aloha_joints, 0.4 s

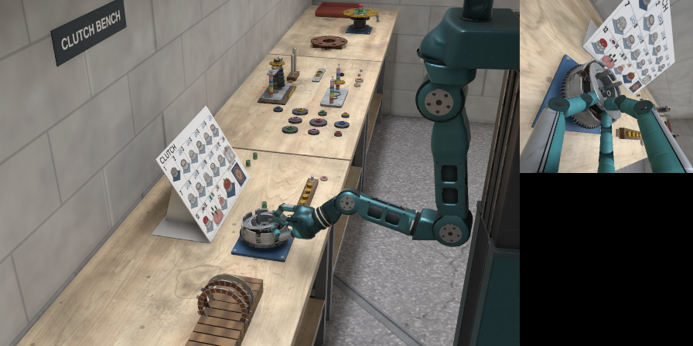R joints 14 -17 118 21 -51 55, 469 -117 950, 74 -55 -38, -36 -81 47, 16, tips 0 -22 153, 5 3 147, -19 11 153. Torso joints 760. Base. Camera 304 1362 1905, 13 -87 -47, -99 -13 -2
[0.239, -0.294, 2.051, 0.374, -0.891, 0.967, 0.11, 0.000, -0.022, 0.153, 0.005, 0.003, 0.147, -0.019, 0.011, 0.153, 0.760, 0.000, 0.000, 0.000]

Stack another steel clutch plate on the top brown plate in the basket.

[0.276, -0.229, 2.133, 0.399, -1.193, 1.090, 0.09, 0.000, -0.021, 0.153, 0.003, 0.001, 0.146, -0.019, 0.010, 0.152, 0.760, 0.000, 0.000, 0.000]
